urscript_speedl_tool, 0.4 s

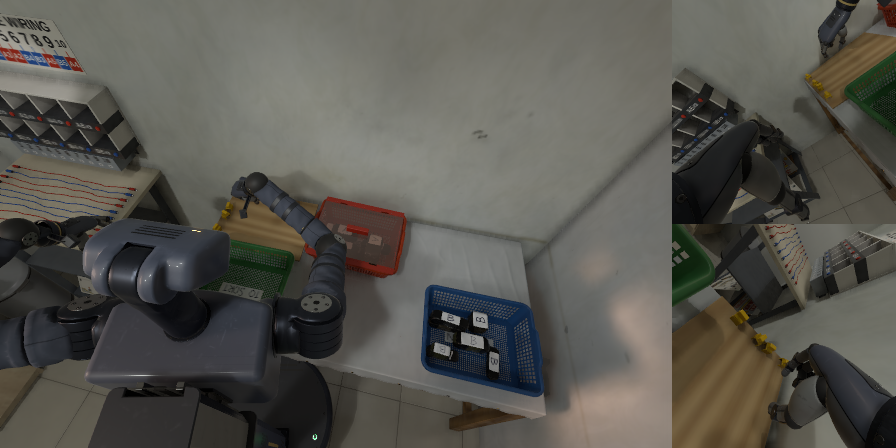R -310 909 784, 14 92 36, -94 1 33, 27, tips 15 18 124, 15 76 125, 6 43 74, -10 40 66, -22 39 59. L -667 788 503, 0 100 0, -19 0 -98, 96, tips 15 12 123, 21 -106 124, 4 -106 125, -13 -107 122, -28 -104 102. Base. Camera 1780, 1 80 60, 100 -2 0

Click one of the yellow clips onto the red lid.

speedl(in_tool([0.024, 0.191, 0.041, -0.27, -0.22, -0.54]), a=5) # right
rq_move(185) # right
set_thumb([0.000, 0.000, 0.000]) # right
set_index([0.000, 0.000, 0.000]) # right
set_middle([0.000, 0.000, 0.000]) # right
set_ring([0.000, 0.000, 0.000]) # right
set_little([0.000, 0.000, 0.000]) # right
speedl(in_tool([-0.001, 0.000, 0.000, 0.00, 0.00, 0.00]), a=5) # left
rq_move(0) # left
set_thumb([0.000, 0.000, 0.000]) # left
set_index([0.000, 0.000, 0.000]) # left
set_middle([0.000, 0.000, 0.000]) # left
set_ring([0.000, 0.000, 0.000]) # left
set_little([0.000, 0.000, 0.000]) # left
set_base([0.000, 0.000, 0.000])
